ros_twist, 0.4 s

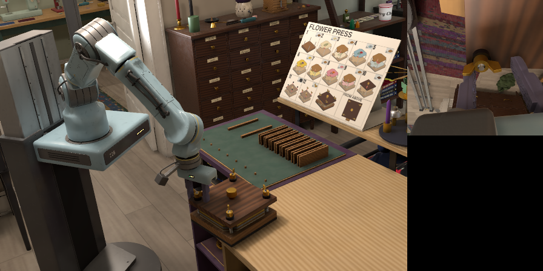R 582 -235 95, 0 -1 -100, 98 -19 1, 42. Base. Camera 1143 -1206 788, -42 80 -42, 90 42 -10

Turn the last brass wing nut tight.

twist: {linear: {x: -0.006, y: -0.015, z: 0.000}, angular: {x: -0.01, y: 0.01, z: 0.62}}
gripper: {position: 0.042}
cmd_vel: {linear: {x: 0.000, y: 0.001}, angular: {z: 0.002}}
